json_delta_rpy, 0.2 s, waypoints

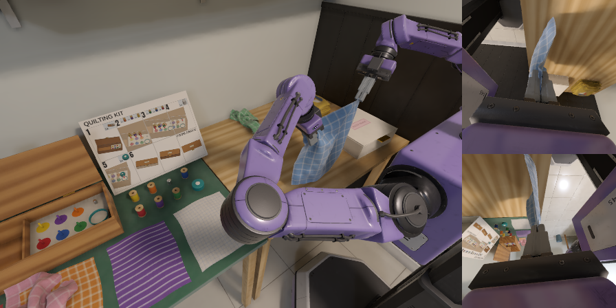R 363 -74 344, -14 56 -82, -97 -25 -1, 2. L 357 137 264, -6 -47 -88, 99 -11 0, 6. Base. Camera 11 646 717, 63 -39 -67, -54 -84 -2

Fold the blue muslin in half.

{"right": {"position": {"x": -15.2, "y": -2.7, "z": -17.1}, "rotation": {"roll": 0.0, "pitch": 0.0, "yaw": -8.0}, "grip": 0.03}, "left": {"position": {"x": -11.2, "y": 17.0, "z": 13.3}, "rotation": {"roll": 11.3, "pitch": -1.5, "yaw": 3.4}, "grip": 0.04}, "base": {"forward": 0.1, "left": 0.0, "turn_left": 0.0}}
